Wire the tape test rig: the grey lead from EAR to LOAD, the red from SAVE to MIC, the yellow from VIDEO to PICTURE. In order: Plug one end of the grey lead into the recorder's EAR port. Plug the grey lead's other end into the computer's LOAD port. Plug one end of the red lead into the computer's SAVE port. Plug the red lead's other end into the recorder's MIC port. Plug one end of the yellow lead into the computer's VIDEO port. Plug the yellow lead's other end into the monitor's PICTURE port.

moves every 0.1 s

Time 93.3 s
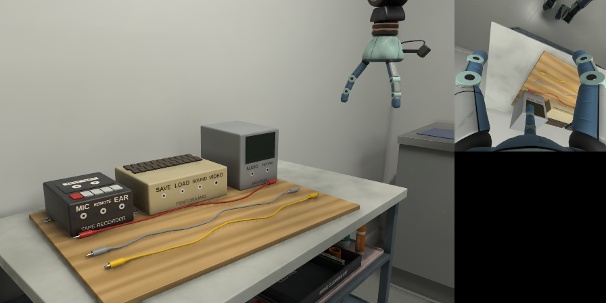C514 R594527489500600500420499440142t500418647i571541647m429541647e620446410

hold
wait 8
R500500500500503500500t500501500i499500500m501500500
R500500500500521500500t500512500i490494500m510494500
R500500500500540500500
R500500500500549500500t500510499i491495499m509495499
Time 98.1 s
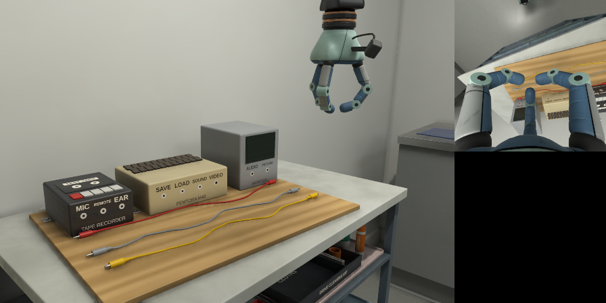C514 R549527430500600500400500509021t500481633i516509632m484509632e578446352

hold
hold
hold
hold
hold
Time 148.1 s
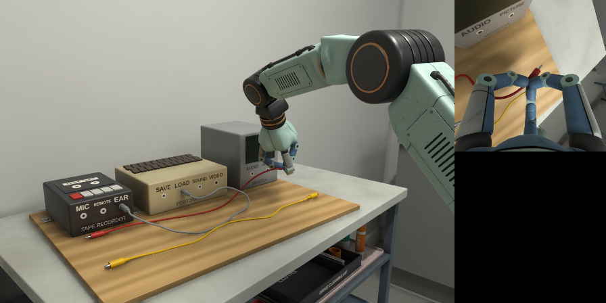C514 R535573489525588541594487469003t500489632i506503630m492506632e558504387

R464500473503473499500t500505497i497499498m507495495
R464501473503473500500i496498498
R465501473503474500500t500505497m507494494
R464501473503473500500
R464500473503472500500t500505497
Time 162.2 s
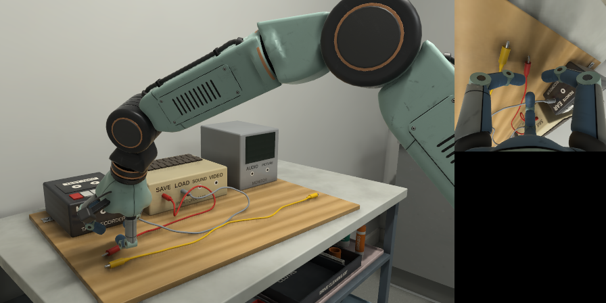C514 R448583415471591530448459574032t500482632i523513633m477513633e540498362

R501500504492485500500t500496500i495497499m505498499
R501500504492486500500t500499500i495497500m505498500
R501500504492486500500m503499500
R501501504492485500500i499499499m501499499
R501501505492485500500t500503498i497498497m504497497
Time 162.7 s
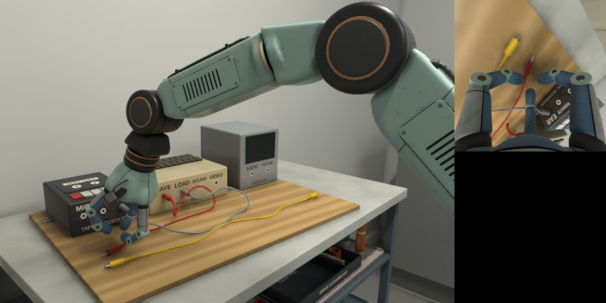C514 R448583416466594507428469562024t500481632i518510632m483510632e541501367

R500500505493485500500t500500499i498499499m501499499
R500500504493485500500t500501499i496498499m504498499
R500500503492485500500t500503499i494497498m505497498
R501501504492485499500t500504498i494497497m506497497
R501501504492485499500t500499501i502501502m497502502
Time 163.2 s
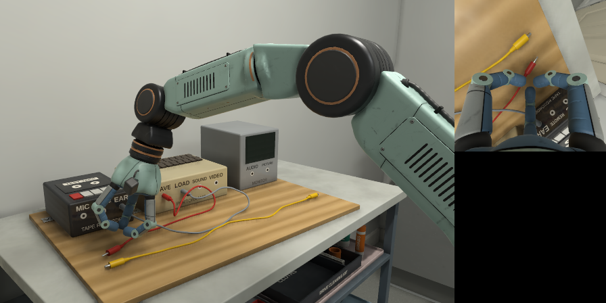C514 R448583417468593484413477544012t500485630i511507629m489506629e537508375

R500501504492485500500t500497502
R499502504491486500500
R500502504492486500500
R500501503494488500500
R501501502495491500500
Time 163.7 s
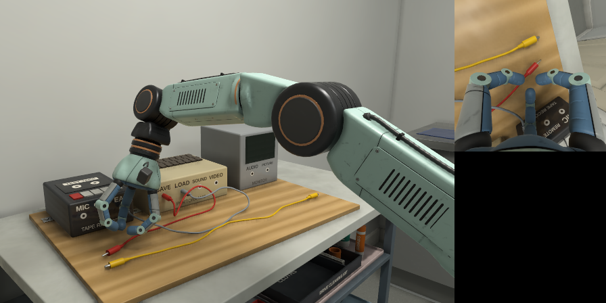C514 R448583419474590464404482523022t500481632i516509632m484510632e531523384

hold
R500500500499499500500
hold
hold
R497508496
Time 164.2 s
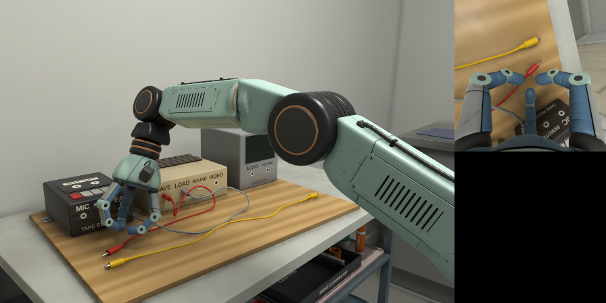C514 R448583419475589462404482521022t500481632i516509632m484510632e530527386

R494514492500499500500
R495514493
R497513496
R499511498
R500509499
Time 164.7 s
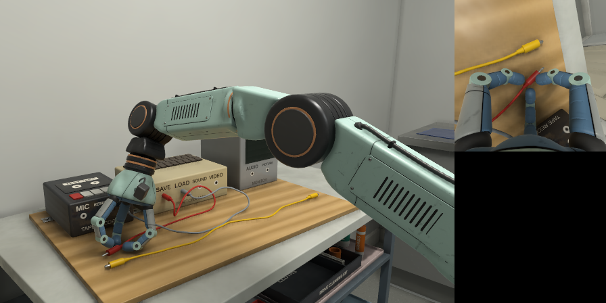C514 R447590416475589462404482520022t500481632i516509632m484510632e529527385

R500505500
hold
Rm499499501
hold
Ri501500500m498499502
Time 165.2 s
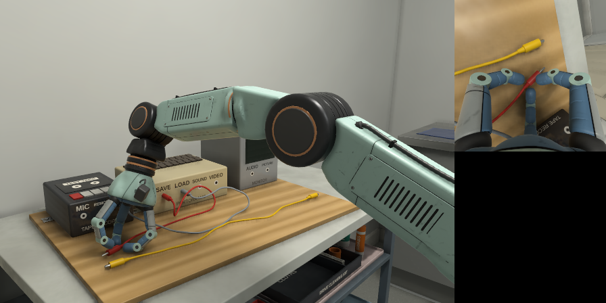C514 R447590416475589462404482520021t500481632i516509632m485510632e529527385

Rt500505500i496498500m502497501
Rm503497501
Rt500505500i496498500
R500503499t500504500i496498500m504497500
Rt500504500i496498501m504497500
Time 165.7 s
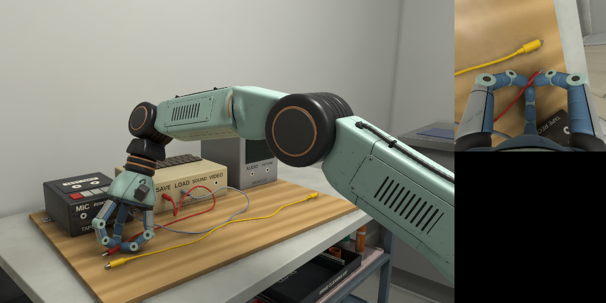C514 R447590416475589462404482520011t500488632i513507631m488507633e529527385

Rt500504500m504497500
Rt500499500i497498501m500500499
Ri497498501m500500499
hold
Rt500502499i500501501m503498499
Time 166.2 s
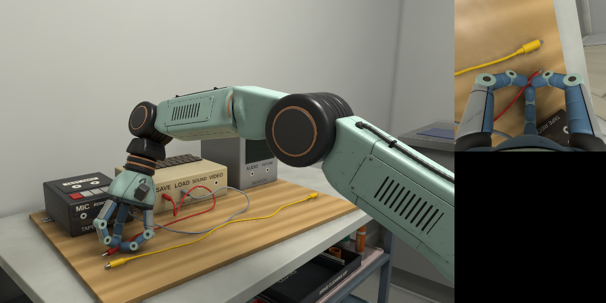C514 R447590416475589462404482520009t500487633i509505630m488507633e529527385

Rt500505498i498500500m506497497
Rt500506497i496498498m508495495
R500501500m508495494
R499494499t500506496
R499486499t500505497i499499501m506495495
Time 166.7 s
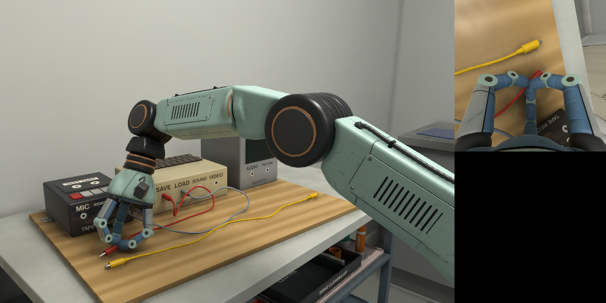C514 R446588416475589462404482520003t500490632i506503628m492506632e529527385

R500483500t500504498i500500501m504496497
R500486500
R500492500
Rm505496497
hold
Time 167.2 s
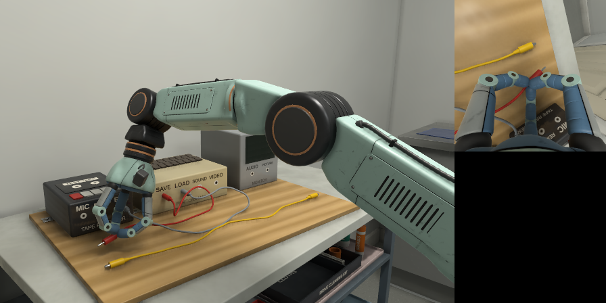C514 R447584416475589462404482520002t500490632i506503629m492506633e529527384

hold
R497490497
R495482495500502500500
R496484496500510501500
R498492499500519502500
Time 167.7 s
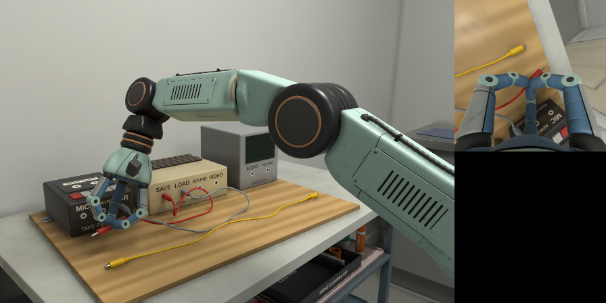C514 R445578414471589465407481531002t500490632i506503629m492506633e530524383

R500497501501524502500
R501499502501526503500t500505497i498499500m506495495
R500500502501526503500i497499499
R500500501501526502500t500506496m507494494
R500500501501526502500i497498499
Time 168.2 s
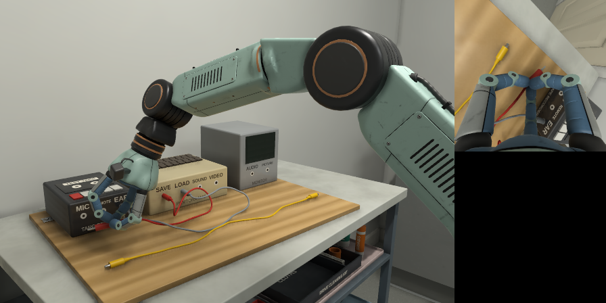C514 R444578416454588485433477571002t500490632i506503629m492506633e539506375

R500499501501526503500
R500499501501526503500
R500500501501526503500
R499500501502526502500
R499500501501526502500
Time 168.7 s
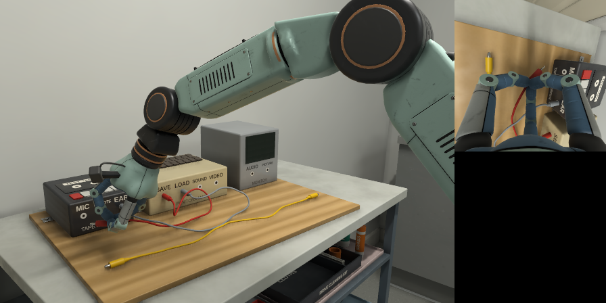C514 R444578417449585512476473593002t500490633i506503629m492506633e545498367

R499500501501527502500
R499500501501526503500t500505498i499500500m505495496
R498500500501526503500t500505497i498499499m506495495
R498501501500526502500i499499500m505495496
R498501502501525503500m506495495
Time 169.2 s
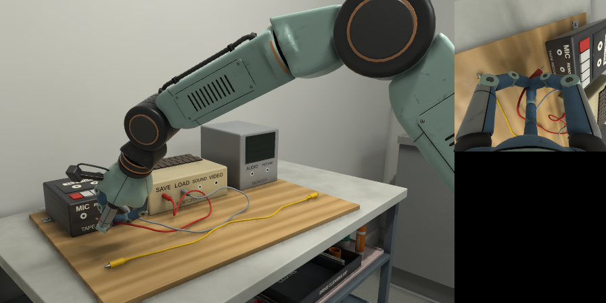C514 R444578419457583536524472593002t500491633i506503630m492507633e544496362

R496501502501521502500
R489503504501514501500
R483507506500508501500
R481508506500504501500
R484506505
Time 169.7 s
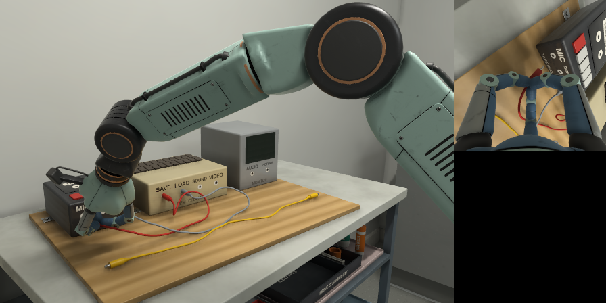C514 R437581422464582545542472586002t500491633i506503630m492507633e536502362

R491503503
hold
hold
hold
hold
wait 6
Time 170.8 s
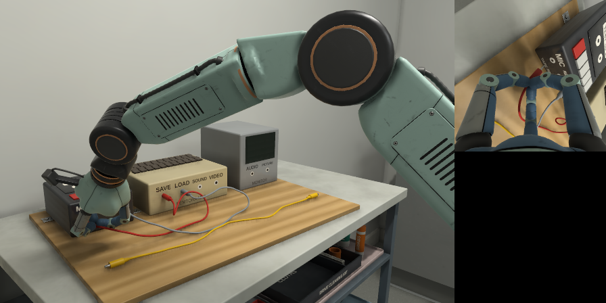C514 R435581422463582545542472586002t500491633i506503630m492507633e534504363

hold
hold
hold
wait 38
R498499503
R495497506
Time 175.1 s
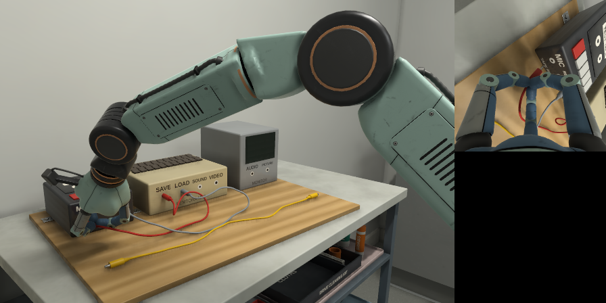C514 R435581422463582545542472586002t500491633i506503630m492507633e534504363

R495496508
R496497507
R497500506
R498503504
R499503503
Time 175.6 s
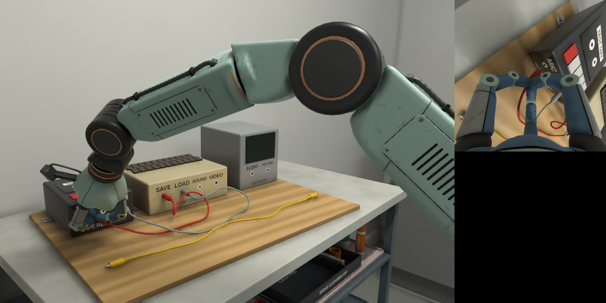C514 R433581426463582545542472586002t500491633i506503630m492507633e532506364

R500502503
R499501503
R498501503
R498500503
R498499502
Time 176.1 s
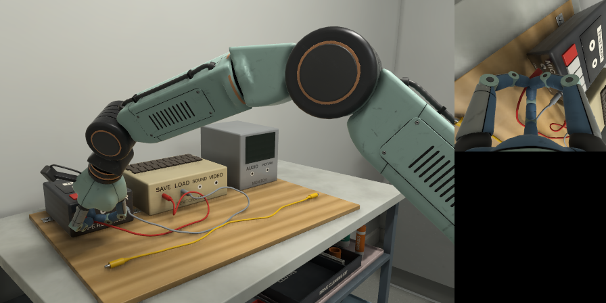C514 R432581427463582545542472586002t500491633i506503630m492507633e531508365

R498500502t500505497i498499499m506494495
Rt500506496i497498498m507494494
Ri496498498m508493494
hold
hold
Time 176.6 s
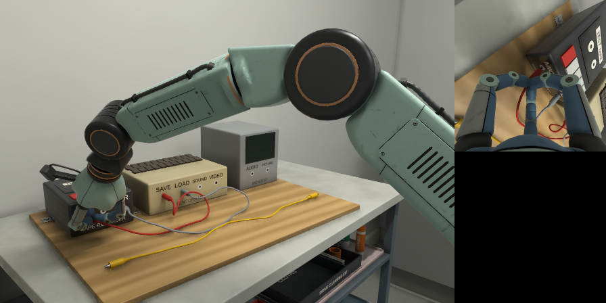C514 R432581428463582545542472586002t500491633i506503630m492507634e531508365

R497500501t500505497i498499499m506495495
R495500502
R494501504m507494495
R493501505t500506496i497498498m508494494
R494501506t500507495m509494493
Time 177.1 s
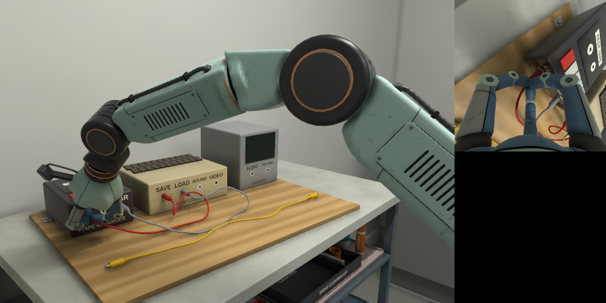C514 R430581428463582545542472586002t500490633i505503630m491506634e529510366

R494501506
R495500505i497498498
R494500505
hold
hold
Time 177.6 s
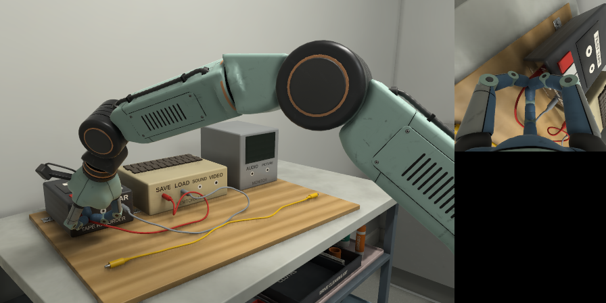C514 R429581429464582545542472586002t500490633i505503629m490506633e528511366

R497501502
R499501500
R501501498
R502501497
R501500497t500506496i498499499m508494494
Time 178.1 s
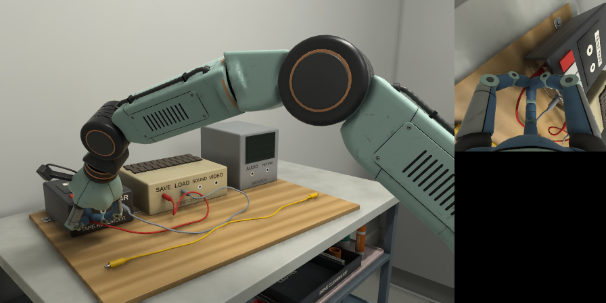C514 R430581429463581545542472586001t500491633i505503630m492507634e529510366

R501500498t500505497i498499499m507494495
Rt500506496i497498498m507494494
Rm508493494
Rt500506496m508493493
R500500499t500502497i500499499m504495495
R499500500t500495499i506503501m497499497
Rt500490500i510506502m492502498
Rt500490501i510506503m491503499
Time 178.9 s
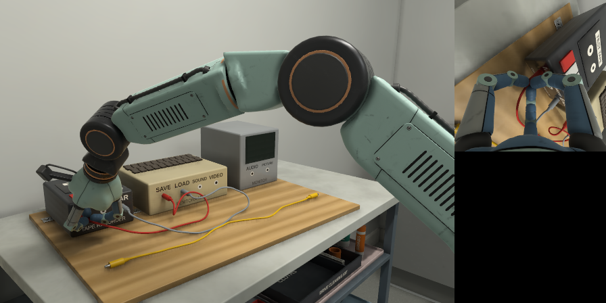C514 R430581428463582545542472586009t500487632i510505630m490507632e529510366

Rt500494500i508505502m492503500
R500499500i507504503m497502501
R505498495i508504503
R510496488
R512489485i502501501
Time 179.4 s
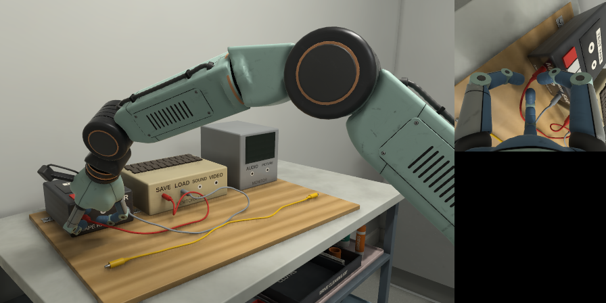C514 R432580426463581545542472586024t500481632i519511633m483510633e532507364

R512482485500499499500i498499499
R513479486500495499500
R513481488499489499500
R511490492498482498500
R509498496498477497500
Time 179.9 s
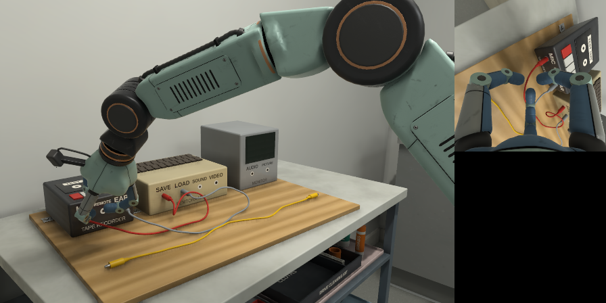C514 R439572418458583537527472592023t500481632i517510632m483510633e541497361

R508502498499475497500
R509503499499474497500
R508502499499473497500
R507502498498473497500
R507502497498474497500
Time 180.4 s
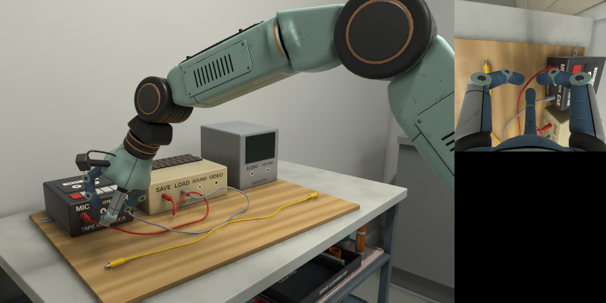C514 R443573416450586512479474594023t500481632i517510632m483510633e545497365

R507502497499474497500
R507502497499473497500
R507503497498473497500
R507503498498473497500
R507504498499474497500
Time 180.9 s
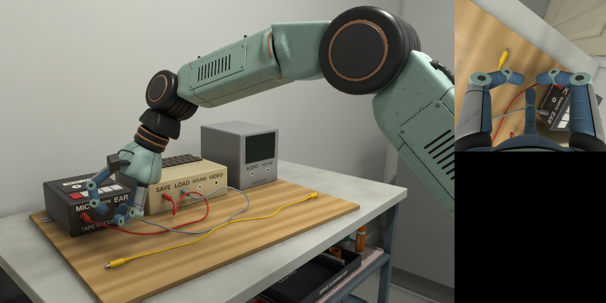C514 R447574414455588486435478573023t500481632i517510632m483510633e543502372

R507504497499475497500
R508505496499478497500
R512513494499484498500
R516520491499491499500
R516519491
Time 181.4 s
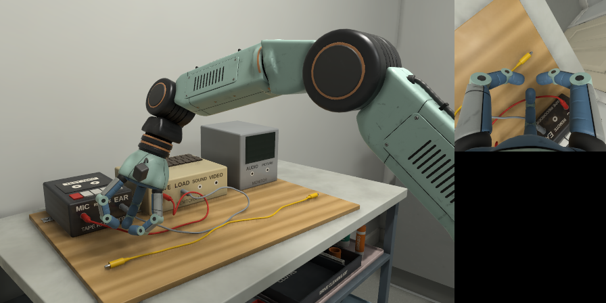C514 R453580410466589470413482546023t500481632i517510632m483510633e540506376

R511514493
R506509496
hold
hold
hold
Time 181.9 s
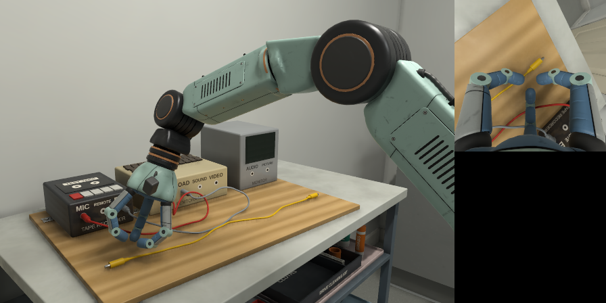C514 R456584408466589470413482546023t500481632i517510632m483510633e542504375

R495505494500501500500
R490510488500502500500
R490512487500502500500
R493511491
R497511496
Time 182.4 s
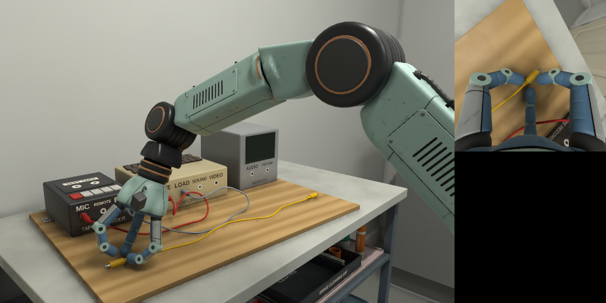C514 R452589404465589471414482548023t500481632i517510632m483510633e540505374

R499509499
R500506500
hold
Rm499499501
hold
Rt500504500i496498500m502497501
Rt500505500m503497501
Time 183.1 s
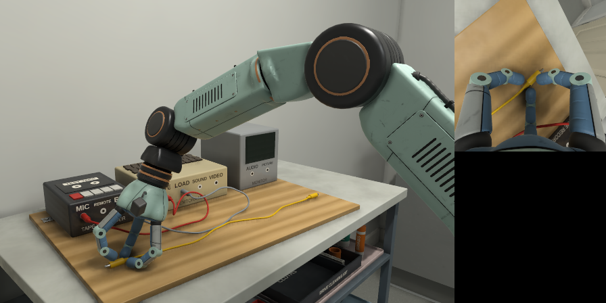C514 R452591404465589471414482548021t500482632i516509632m485510632e539506374

Ri496498500
Rt500504500i496498500m504497500
Rt500504500i496498500m504497500
Rt500504500m504497500
Rt500499500i496498500m504497500
